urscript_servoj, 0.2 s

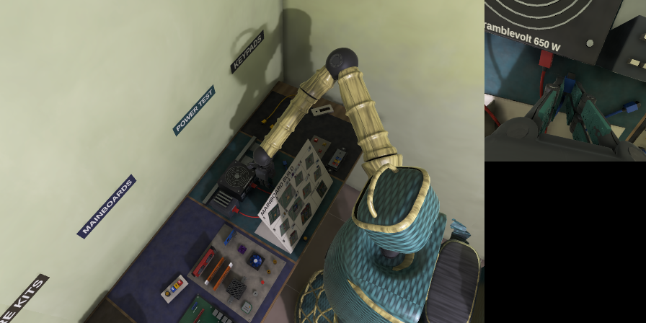R joints 123 45 29 122 -86 -48 68, 593 -273 55, -2 1 -100, -9 -100 -1, 16. Torso joints 730. Base. Camera 171 387 1513, 34 -41 -85, -87 -48 -11
servoj([2.1454, 0.7877, 0.5012, 2.1309, -1.4987, -0.8386, 1.1792])
rq_move(219)
set_torso([0.730])
set_base([0.000, 0.000, 0.0000])

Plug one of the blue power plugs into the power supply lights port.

servoj([2.1267, 0.7694, 0.5205, 2.0970, -1.4382, -0.8541, 1.1300])
rq_move(255)
set_base([0.000, 0.000, 0.0002])
